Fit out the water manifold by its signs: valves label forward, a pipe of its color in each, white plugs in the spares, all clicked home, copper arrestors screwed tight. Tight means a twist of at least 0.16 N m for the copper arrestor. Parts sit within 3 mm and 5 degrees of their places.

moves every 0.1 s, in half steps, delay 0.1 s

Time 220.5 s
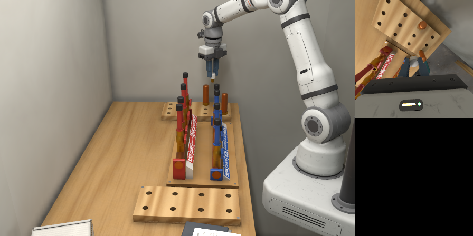C526 R530636630500600500581500559023e583548560

R444442419
R443444416
R443444416
R442448414
R440460413
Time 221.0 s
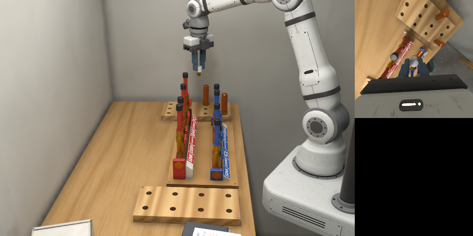C526 R515621608501600500581499559023e583544548

R440480413
R453522429
R467564453
R483596477
R494608492
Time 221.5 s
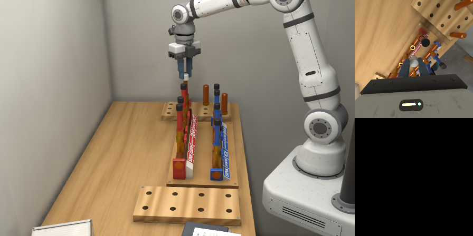C526 R504631592501600500581499559023e578545544

R501602498
R502586501
R502560501
R500536500
R501516498
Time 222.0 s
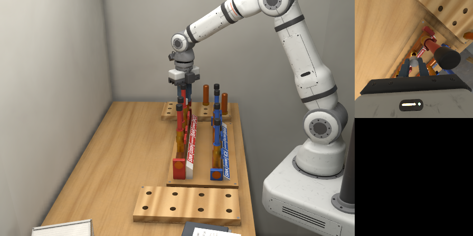C526 R504651592501600500581500559023e573548548

hold
hold
hold
R502508501
R500516503
R500518503
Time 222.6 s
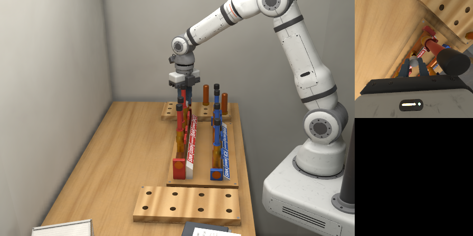C526 R504653592501600500581500559023e572549549

R500516500
R501518498
R501522498
R500524500
R499520502
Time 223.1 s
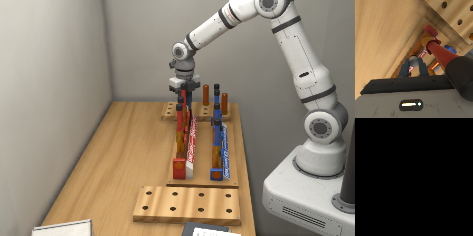C526 R504659592501600500581500559023e570550550

R500516500
R500518500
R500524500
R500532500
hold
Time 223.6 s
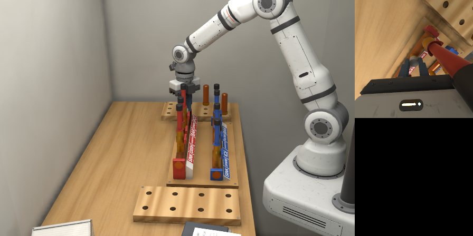C526 R504660592500600500581500559023e569550550

hold
R500512500
R500496500
R500494500
hold
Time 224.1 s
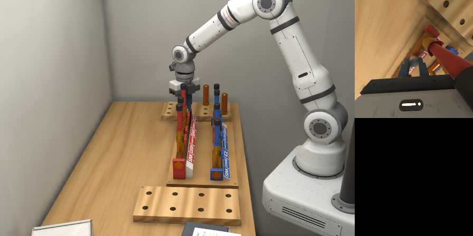C526 R504660592500600500581500559023e570550550

R500492500
hold
R500492500500500500511
R500494500
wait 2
R500496500
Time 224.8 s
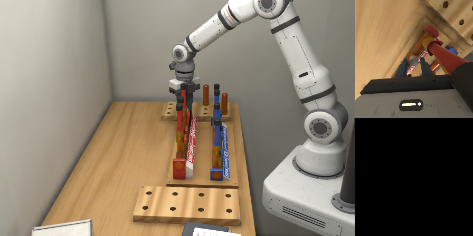C526 R504659592500600500581500559034e570550550

R500482500
R502462501
R502434501
R503412500500498500500
R512406508500486500500
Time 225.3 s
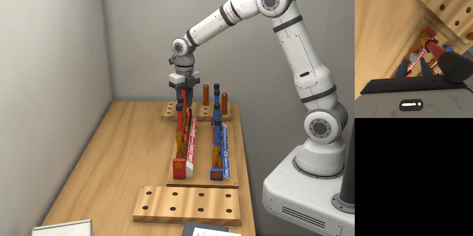C526 R504648592500600500581500559034e575547547

R523414520500474500500
R541442541500466500500
R559474557500464500500
R568502565498464499500
R568518568501464498500
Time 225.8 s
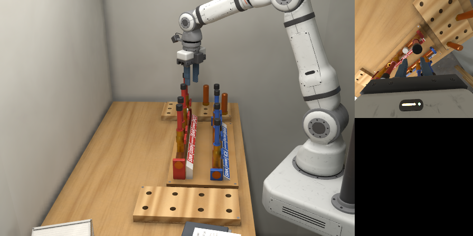C526 R514633602500600499563501578034e583544547

R567530567501464498500
R567536564501464498500
R565538562500464500500
R565536562500464500500
R567536564501464498500
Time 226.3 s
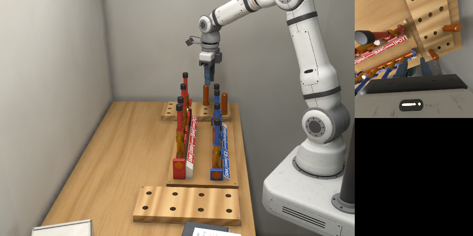C526 R532642619500600499533501594034e586545555

R564538561501466498500
R551542550501472498500
R539544540500478500500
R523536520500486500500
R508526507
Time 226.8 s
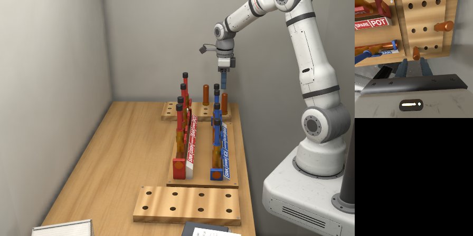C526 R546652632500600499508501600034e587549564

R500514500
R500504500
hold
hold
hold
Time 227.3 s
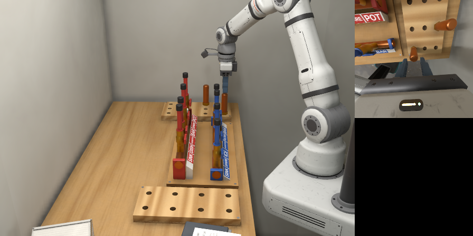C526 R546655633500600499507501600034e587549564

hold
R500516500
R499534502
R499540502
R500536500
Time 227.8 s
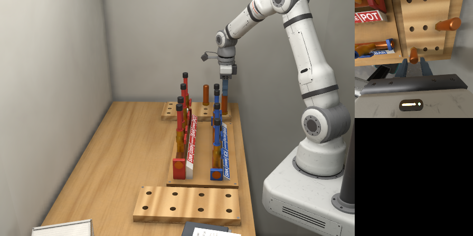C526 R546661633500600499507501600034e586551567

R500524500
R500514500500500500466
R500508500
hold
hold
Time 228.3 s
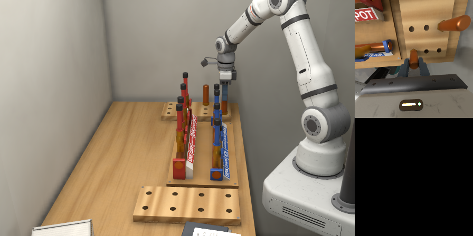C526 R546664633500600499507501600025e585552568

hold
hold
R500484500
R500462497
R497430492
R490406484
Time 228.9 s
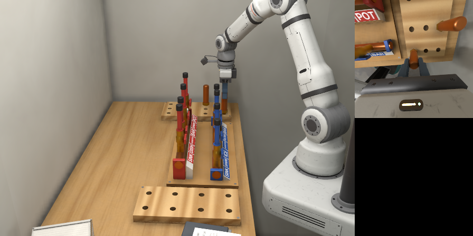C526 R546659632500600499507501600024e586549565

R480400469
R470408452
R461418439
R457426431500500500500
R454436425
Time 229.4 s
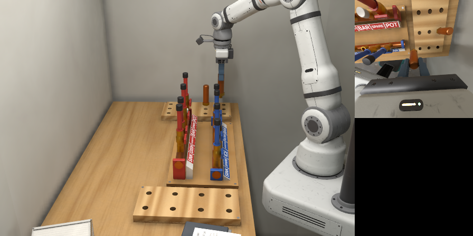C526 R539635621500600500507500600024e591543550

R452442421
R451444420
R449444418
R448444420
R450444421
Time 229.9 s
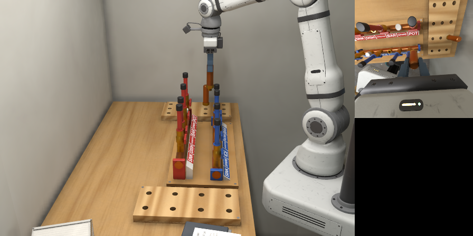C526 R526620600501600500507500600024e593540539

R451444420
R449446418
R449450418
R448454417
R448470414
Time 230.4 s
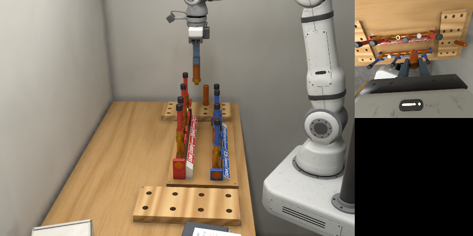C526 R512606578501600500507500600024e592539533

R449494418
R461536439
R475574465
R489598485
R498604496
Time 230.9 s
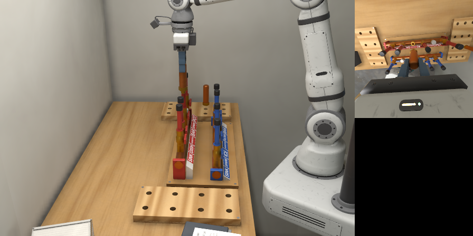C526 R502614562501600500507500600024e587540532

R500594500
R500578500
R500554500
R503532500
R502514501
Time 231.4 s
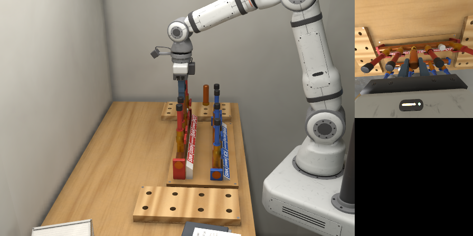C526 R502634562501600500507500600024e583542533

hold
R500498500
hold
hold
hold
R500512500
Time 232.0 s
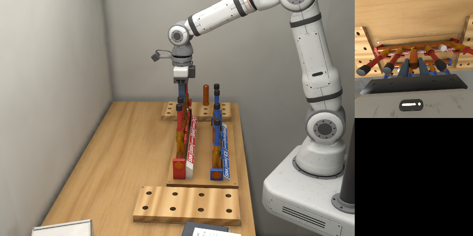C526 R502635562501600500507500600024e583542533

R500526500
R499528502
R500522500
R502518501
R500516500500508500500
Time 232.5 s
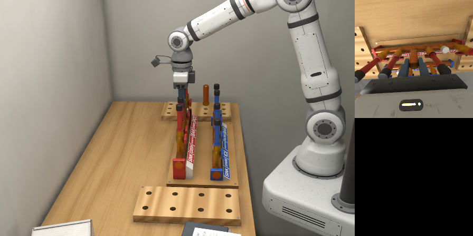C526 R502641562501600500507500600024e580542534

R500508500500544500500
R500502500502584501500
R500502500502604501500
R500504500500608500500
R500502500502610501500
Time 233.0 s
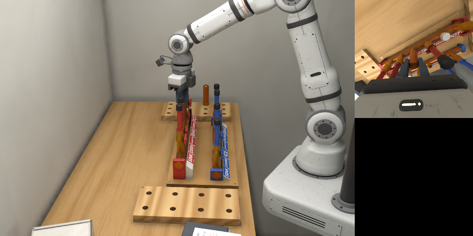C526 R502643562501600500563500578024e580543534

R500502500502610501500
R500502500502610501500
R500502500502610501500
R500502500502610501500
R500502500502608501500
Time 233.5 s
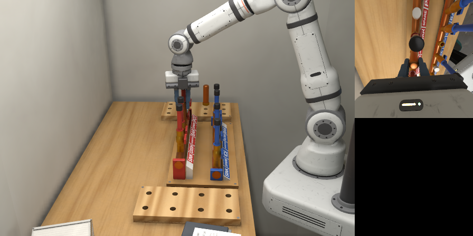C526 R502643562501600499599499489024e580543534

R500502500502608501500
R500502500502610501500
R500502500502610501500
R500502500502610501500
R500502500500610500500
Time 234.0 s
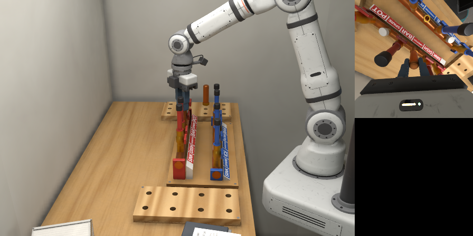C526 R502643562500600499544499410024e580543534

R500502500500602500500
R500502500502564501500
R500502500500524500500
hold
hold
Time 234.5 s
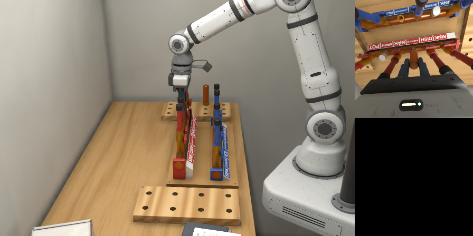C526 R502643562500600499487499401024e580543534

R500502500500500500511
hold
hold
R500502500500492500500
R500500500500454500500
R500500500500412500500
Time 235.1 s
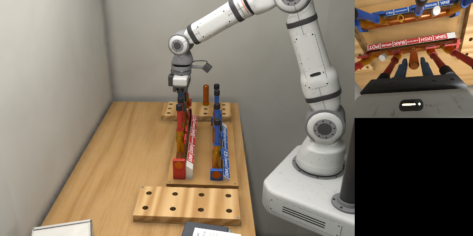C526 R502643562500600499493499400035e580543534

R500500500500392500500
R500500500500388500500
R500500500500388500500
R500500500500388500500
R500498500500388500500
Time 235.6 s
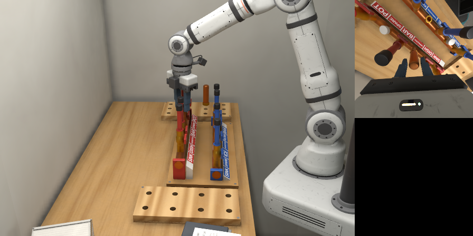C526 R502643562500600499579499439035e580543534

R500498500500388500500
R500500500500386500500
R500500500500386500500
R500500500500388500500
R500500500500388500500
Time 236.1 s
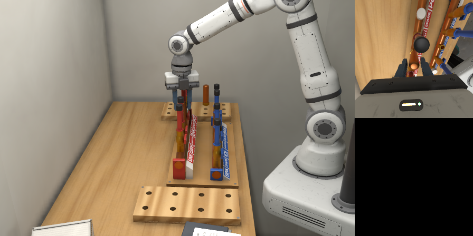C526 R502643562500600500592500538035e580543534

R500500500500388500500
R501500498500388500500
R503500500500388500500
R500498500500388500500
R500498500501388498500
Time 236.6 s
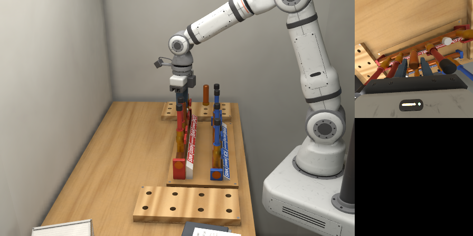C526 R502643562500600499515501599035e580543534

R500500500501386498500
R500500500500386500500
R500500500500388500500
R500500500500388500500
R500500500500388500500
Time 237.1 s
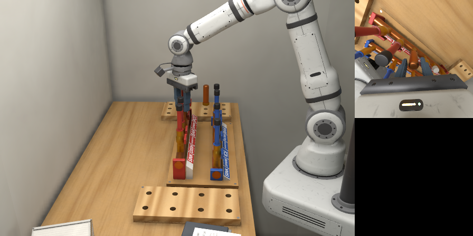C526 R502643562501600500422501563035e580543534

R500500500500388500500
R500500500500388500500
R500500500500388500500
R500500500500388500500
R500498500500388500500
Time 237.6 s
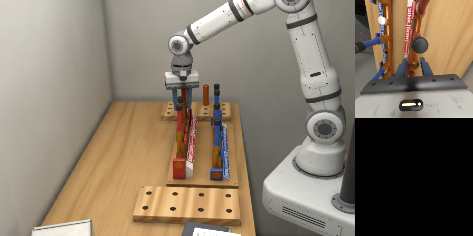C526 R502643562500600500406500465035e580543534

R500498500500394500465
R500500500500432500500
R502502501
hold
R500502500
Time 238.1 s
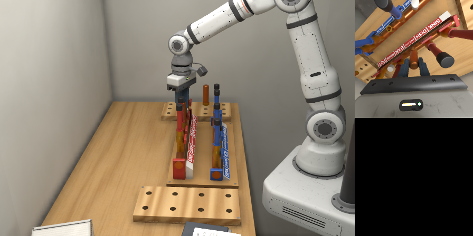C526 R502643562500600500444500417024e580543534

hold
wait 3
R500502500500546500500
R500502500500592500500
R500502500500612500500
R500502500500616500500
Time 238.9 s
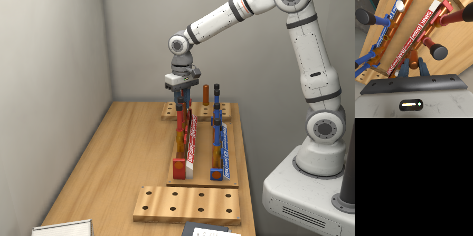C526 R502643562501600500410500457024e580543534

R500502500500616500500
R500502500500614500500
R498502499500614500500
R498502499502614501500
R498502499502614501500
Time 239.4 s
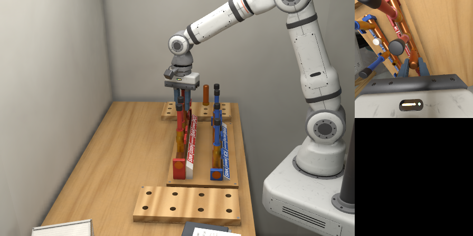C526 R502643562501600500418501557024e580543534

R498502499500614500500
R498502499502614501500
R498502499502614501500
R497502500502614501500
R497502500502614501500
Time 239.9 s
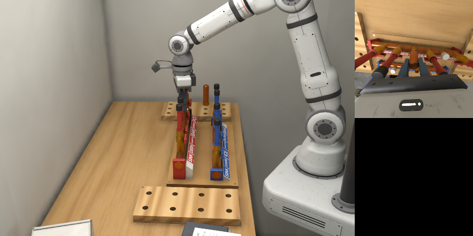C526 R502643562501600499508500600024e580543534

R497502500502614501500
R499502502502614501500
R499502502502614501500
R499502502502614501500
R499502502502614501500
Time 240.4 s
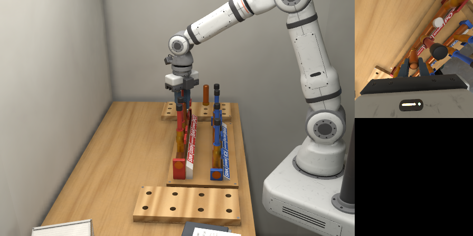C526 R502643562500600499590500544024e580543534

R499502502500614500500
R499502502500612500500
R499502502502612501500
R499502502500614500500
R500502503500614500500
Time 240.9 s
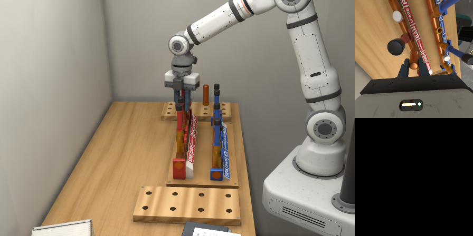C526 R502643562500600499583499444024e580543534

R502502501500612500500
R502502501500612500500
R502502501500614500500
R502502501500606500511
R500500500500566500500
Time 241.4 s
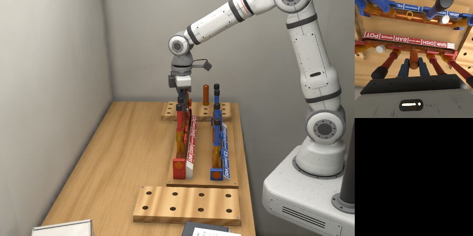C526 R502644562500600500496500400026e580543534

R500500500500526500500
hold
hold
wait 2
R500498500500452500500
R500498500500406500500
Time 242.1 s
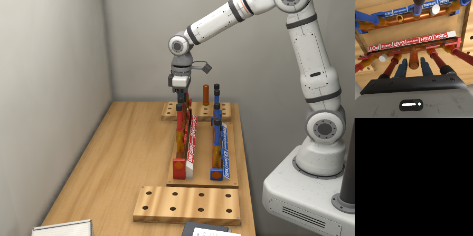C526 R502644562500600500488500401035e580543534

R500500500500388500500
R500500500500388500500
R500500500500388500500
R500500500500386500500
R501500498500386500500
